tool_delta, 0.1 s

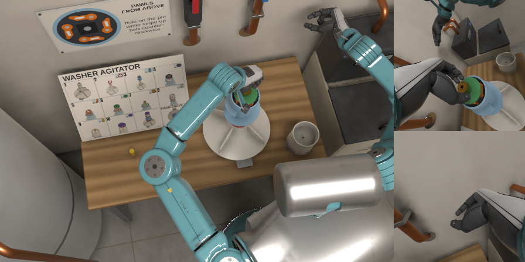R 355 1149 752, -75 57 33, 40 0 92, 7, tips 15 31 124, 15 62 126, 7 44 74. L 155 1183 535, -1 100 -1, -71 -1 -70, 38, tips 15 -20 125, 24 -73 125, 6 -73 126. Base. Camera 1541, 0 95 32, 100 0 0

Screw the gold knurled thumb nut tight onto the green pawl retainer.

R499500500500500500499t500500500i501500500m500500499 L499493498501500477502t500500500i500499500m500499500 B500500500
